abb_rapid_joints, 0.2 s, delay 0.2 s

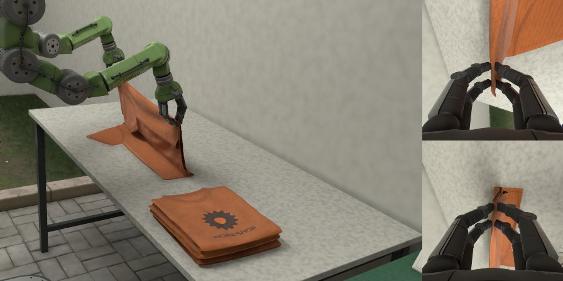R joints -2 -5 55 64 141 114 -36, 601 -182 226, 35 0 -94, -94 0 -35, 0, tips 18 -4 147, 18 13 147, -18 8 148, -18 -8 148. L joints 25 10 55 40 42 -105 9, 628 410 231, 36 0 -93, -93 0 -36, 0, tips 19 7 147, 18 -9 147, -18 -8 147, -18 9 147. Torso joints 833. Base. Camera -218 -1695 775, 51 79 -34, 85 -51 8
T_ROB_R: MoveAbsJ [-2.0,-5.2,55.3,63.8,141.5,114.4,-36.2], vmax, fine, tool0;
T_ROB_R: g_MoveTo 0.2;
T_ROB_R: Set_thumb [17.9,-3.7,147.4];
T_ROB_R: Set_index [18.4,12.5,147.1];
T_ROB_R: Set_middle [-18.4,7.9,147.8];
T_ROB_R: Set_ring [-18.4,-8.1,147.5];
T_ROB_L: MoveAbsJ [24.9,10.5,55.1,40.5,41.8,-105.1,9.1], vmax, fine, tool0;
T_ROB_L: g_MoveTo 0.4;
T_ROB_L: Set_thumb [18.7,7.0,146.9];
T_ROB_L: Set_index [18.4,-9.5,147.0];
T_ROB_L: Set_middle [-18.4,-8.4,147.1];
T_ROB_L: Set_ring [-18.4,8.7,146.6];
Set_torso [833.2];
Set_base [0.0,0.0,0.0];

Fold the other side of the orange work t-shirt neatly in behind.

T_ROB_R: MoveAbsJ [-2.2,-12.3,54.9,68.4,142.0,113.3,-35.3], vmax, fine, tool0;
T_ROB_R: g_MoveTo 0.0;
T_ROB_R: Set_thumb [18.2,24.3,129.7];
T_ROB_R: Set_index [18.4,-26.1,123.5];
T_ROB_R: Set_middle [-18.4,-32.0,120.3];
T_ROB_R: Set_ring [-18.4,29.8,122.0];
T_ROB_L: MoveAbsJ [26.7,1.8,57.6,44.7,41.7,-105.8,7.6], vmax, fine, tool0;
T_ROB_L: g_MoveTo 0.0;
T_ROB_L: Set_thumb [18.4,-19.9,131.2];
T_ROB_L: Set_index [18.4,28.6,121.9];
T_ROB_L: Set_middle [-18.4,28.5,122.4];
T_ROB_L: Set_ring [-18.4,-28.0,122.2];
Set_base [-0.1,-0.1,0.0];
